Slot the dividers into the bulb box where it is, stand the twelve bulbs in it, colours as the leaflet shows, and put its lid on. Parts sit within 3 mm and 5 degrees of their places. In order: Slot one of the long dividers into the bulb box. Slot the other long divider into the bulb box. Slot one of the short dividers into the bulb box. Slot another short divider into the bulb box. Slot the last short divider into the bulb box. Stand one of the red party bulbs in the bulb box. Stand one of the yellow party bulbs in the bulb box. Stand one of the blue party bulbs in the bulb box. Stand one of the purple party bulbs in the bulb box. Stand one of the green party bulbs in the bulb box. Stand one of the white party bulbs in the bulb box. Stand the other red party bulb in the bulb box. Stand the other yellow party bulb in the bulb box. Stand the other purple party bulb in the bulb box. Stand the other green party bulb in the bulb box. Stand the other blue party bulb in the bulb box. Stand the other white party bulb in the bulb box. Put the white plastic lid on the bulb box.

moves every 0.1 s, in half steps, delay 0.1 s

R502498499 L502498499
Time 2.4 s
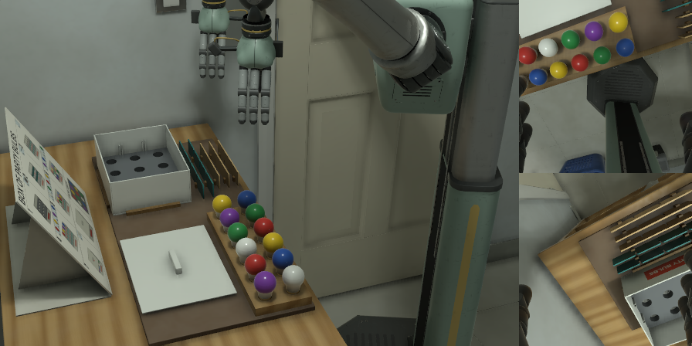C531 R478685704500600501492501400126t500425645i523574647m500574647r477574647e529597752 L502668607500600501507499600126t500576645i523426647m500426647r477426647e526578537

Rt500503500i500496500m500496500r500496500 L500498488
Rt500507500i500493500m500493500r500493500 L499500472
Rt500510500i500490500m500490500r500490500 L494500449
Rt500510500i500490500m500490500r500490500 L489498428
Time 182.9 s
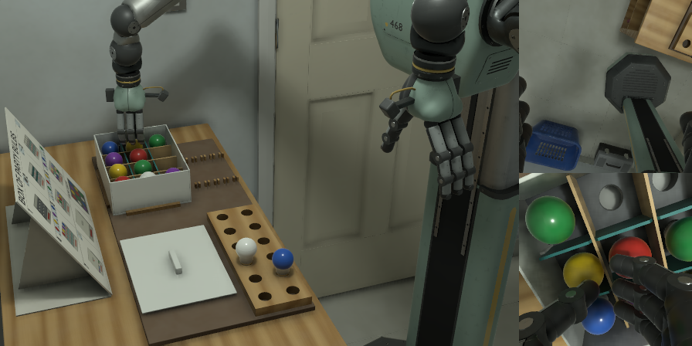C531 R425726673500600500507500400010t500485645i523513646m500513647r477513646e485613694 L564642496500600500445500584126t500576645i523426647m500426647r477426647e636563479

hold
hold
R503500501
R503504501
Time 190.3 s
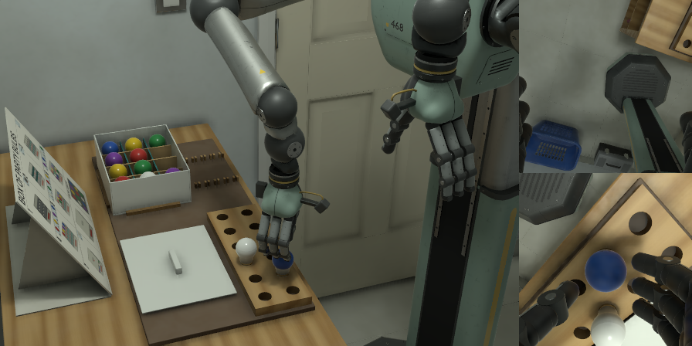C531 R517728563500600500461500408045t500467645i523531646m500531647r477531646e482624619 L565642495500600500445500584126t500576645i523426647m500426647r477426647e636563479

R501520502
R501512502
hold
hold
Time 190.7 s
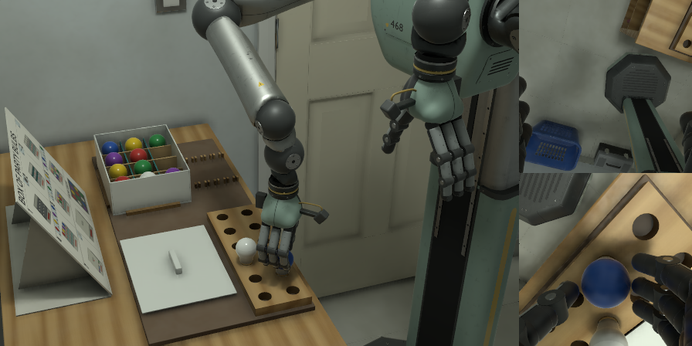C531 R517733563500600500461500408045t500467645i523531646m500531647r477531646e483627619 L565642495500600500445500584126t500576645i523426647m500426647r477426647e636563479

Rt500502500i500499500m500498500r500499500
Rt500505500i500495500m500495500r500496500
hold
Rt500505500i500495500m500495500r500496500
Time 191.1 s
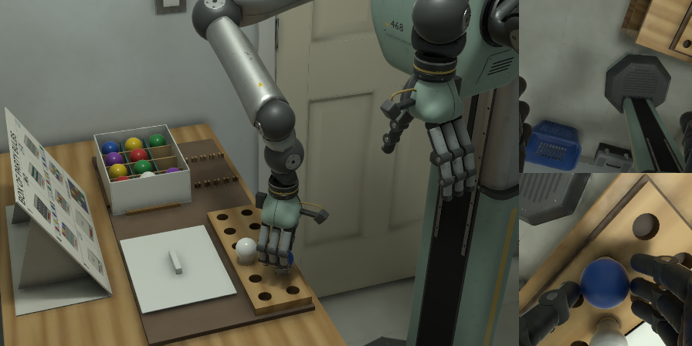C531 R517733563500600500461500408041t500470645i523528646m500529647r477529646e483627619 L565642495500600500445500584126t500576645i523426647m500426647r477426647e636563479

R502498503t500500499m500500499r500496501
Rt500503499i500501500m500498499r500499500
Rt500507498i500499500m500496499r500499500
Rm500495499
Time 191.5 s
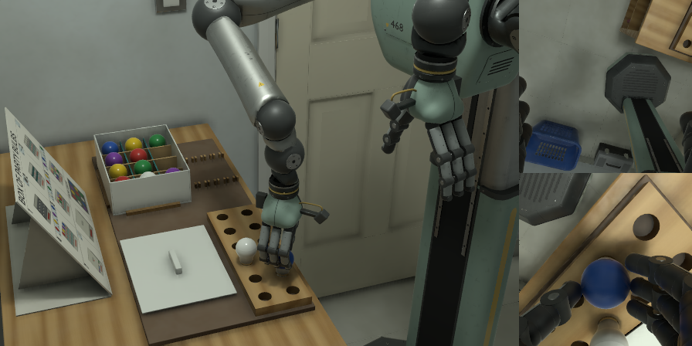C531 R517733563500600500461500408041t500471645i523526646m500529647r477526647e483627619 L565642495500600500445500584126t500576645i523426647m500426647r477426647e636563479

Rm500494499r500499499
Rt500506499i500498500m500493499
R499496503
R501484502m500492499
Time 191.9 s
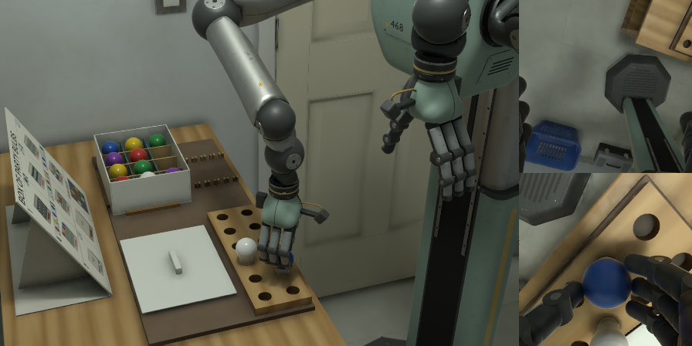C531 R517733563500600500461500408039t500473645i523524646m500530647r477524646e483627619 L565642495500600500445500584126t500576645i523426647m500426647r477426647e636563479

R501466502500498500500r500499500
R501442502500494500500e493462497
R500422504500488500500e489446502
R494408513500484500500e485438517
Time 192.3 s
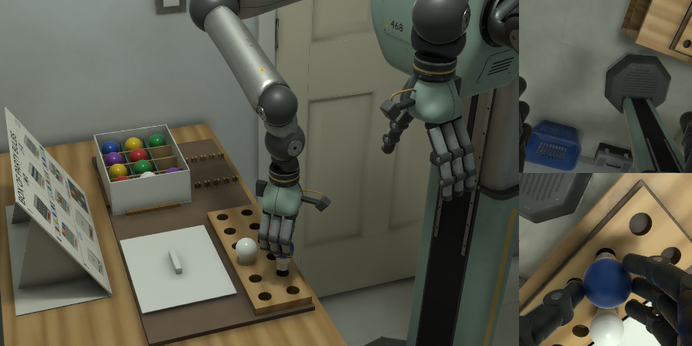C531 R517724563500600500464500407039t500473645i523523646m500530647r477524646e482622619 L565642495500600500445500584126t500576645i523426647m500426647r477426647e636563479

R484408527500482500500e482422531
R464434552500484500500e479422552
R446464578502488499500e475446583
R437486591501490497500
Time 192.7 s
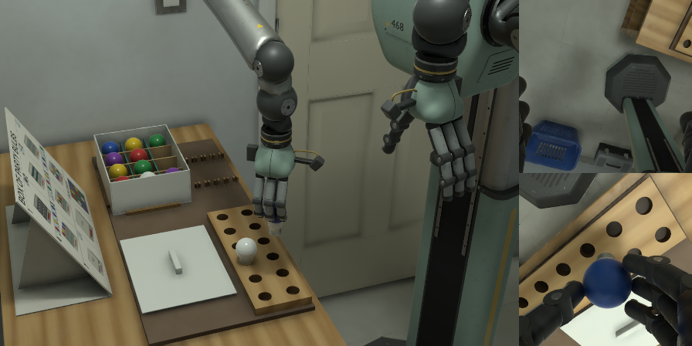C531 R509707573500600500476500403039t500473645i523523646m500530647r477524646e476604632 L565642495500600500445500584126t500576645i523426647m500426647r477426647e636562479

R436496593500490500500
R435500594500492500500
R435500592500492500500
R437500591500492500500
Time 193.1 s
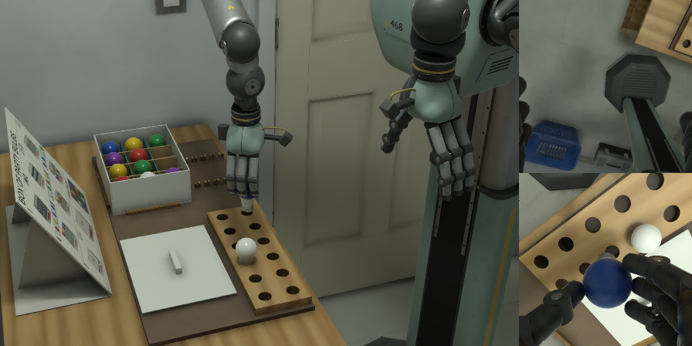C531 R496707591501600499482499402039t500473645i523523646m500530647r477524646e474603651 L564642496500600500445500584126t500576645i523426647m500426647r477426647e636563479

R438500592501492502500
R436500593501492502500
R437500591501492502500
R435500592501492502500
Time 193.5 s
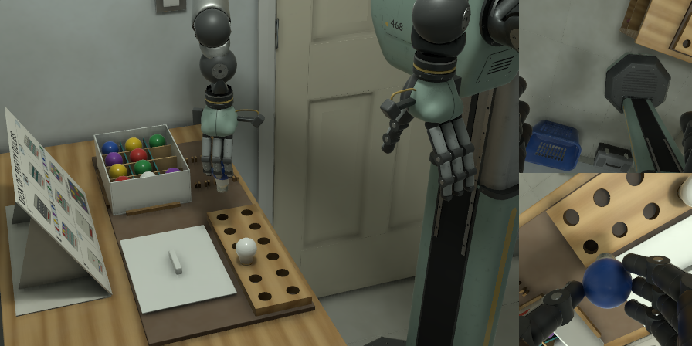C531 R482707610500600499488499401039t500473645i523523646m500530647r477524646e477603675 L565642496500600500445500584126t500576645i523426647m500426647r477426647e636563479

R436500593500492500500
R437498591500492500500e533496569
R437498591501492502500
R437498591501492502500
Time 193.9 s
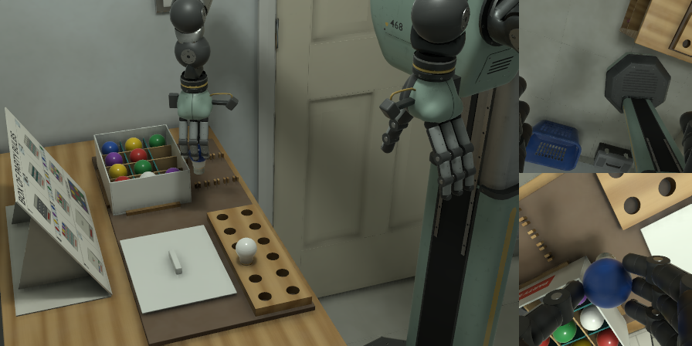C531 R468707630501600499495499400039t500473645i523523646m500530647r477524646e484604693 L564642496500600500445500584126t500576645i523426647m500426647r477426647e636563479

R438502592501492502500
R437504591501490502500
R442512587501488502500
R455540567501482502500
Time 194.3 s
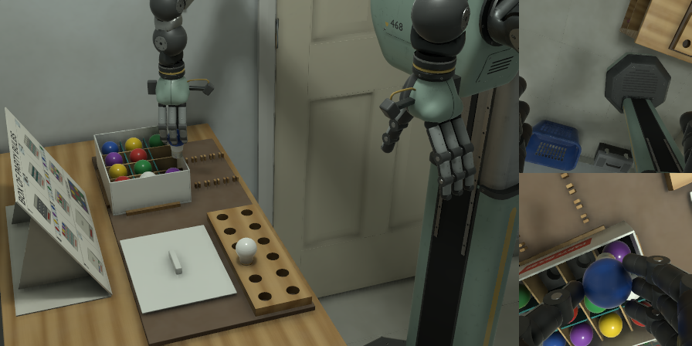C531 R454708650501600500502500400039t500473645i523523646m500530647r477524646e491605704 L564642496500600500445500584126t500576645i523426647m500426647r477426647e636563479

R474566541501478502500i500499500m500491498
R488562518501482502500
R499544506501488502500e495520489
R504522500
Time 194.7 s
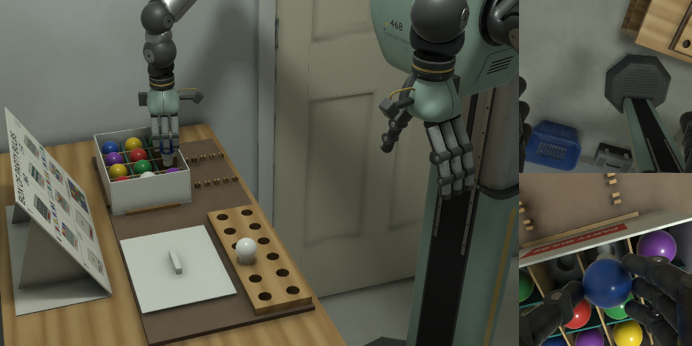C531 R448721658501600500515500401039t500473645i523523646m500530647r477524646e491609704 L564642496500600500445500584126t500576645i523426647m500426647r477426647e636562479

R504504500499498503500
R502496499
hold
hold
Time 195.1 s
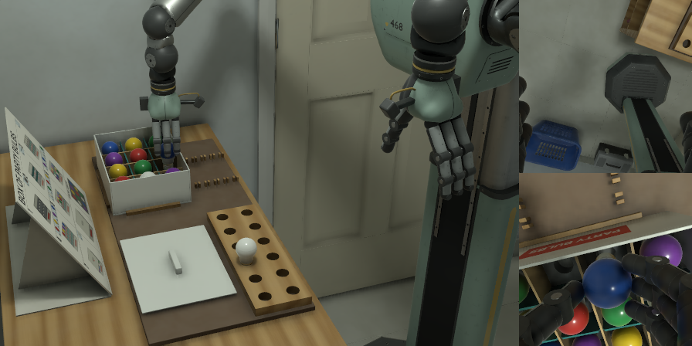C531 R448722658500600500517500401039t500473645i523523646m500530647r477524646e491610704 L565642496500600500445500584126t500576645i523426647m500426647r477426647e636563479

hold
R503498498
R503498498
R503496498
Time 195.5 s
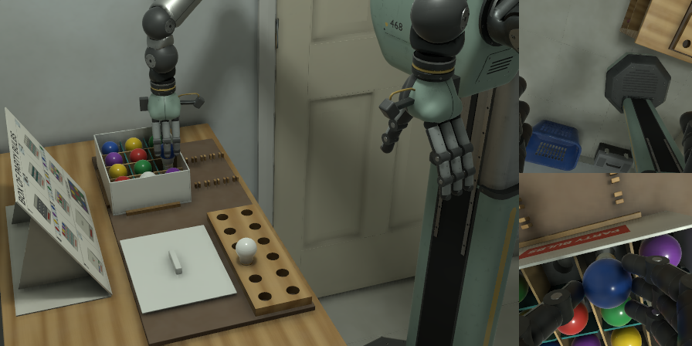C531 R448723657500600500517500401039t500473645i523523646m500530647r477524646e491610704 L564642496500600500445500584126t500576645i523426647m500426647r477426647e636562479

hold
hold
hold
R501512502502500499500
R499526503
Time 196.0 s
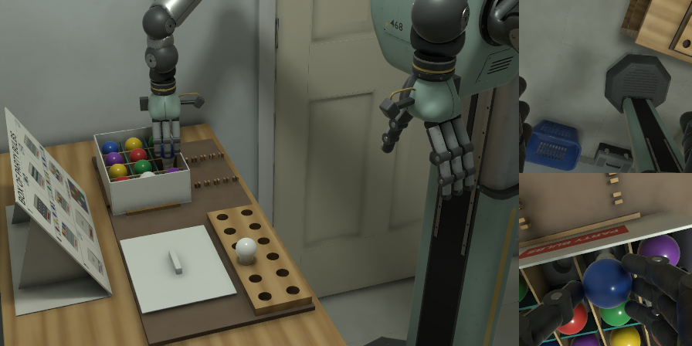C531 R448723657500600500517500401039t500473645i523523646m500530647r477524646e491611703 L564642496500600500445500584126t500576645i523426647m500426647r477426647e636562479

R501528502502498499500
R501524502
R503518501
R503512501
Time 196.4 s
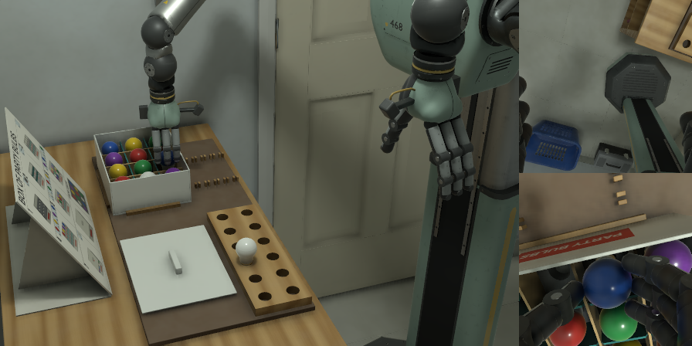C531 R448729657501600501518501402039t500473645i523523646m500530647r477524646e489613701 L564642496500600500445500584126t500576645i523426647m500426647r477426647e636562479

R503506501
hold
hold
hold
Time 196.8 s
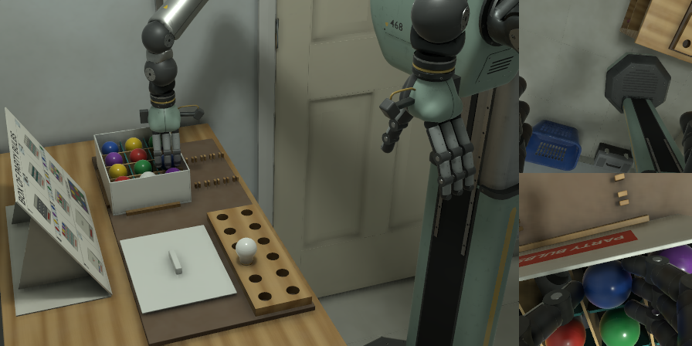C531 R448730657501600501518501402039t500473645i523523646m500530647r477524646e489613700 L564642496500600500445500584126t500576645i523426647m500426647r477426647e636563479

Rt500503500m500495499
Rt500499500m500499500
Ri500501500m500501500r500501500
Rm500501500
Rt500499500i500502500m500501500r500502500
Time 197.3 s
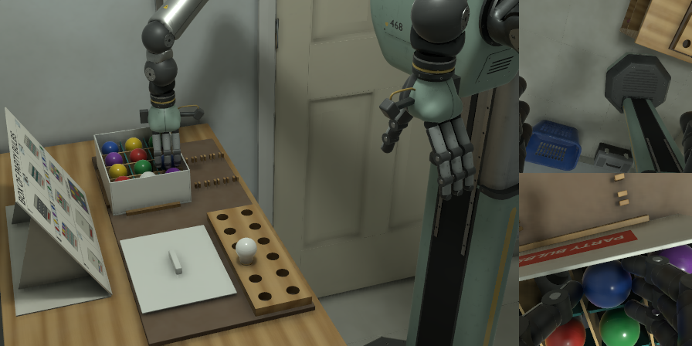C531 R448730657501600501517501402041t500471645i523523646m500531647r477524646e489613700 L564642496500600500445500584126t500576645i523426647m500426647r477426647e636562479

Ri500502500m500501500r500502500
Ri500505500m500500499r500503501
Rt500499500m500499500r500503501
R502486499t500499500m500498500
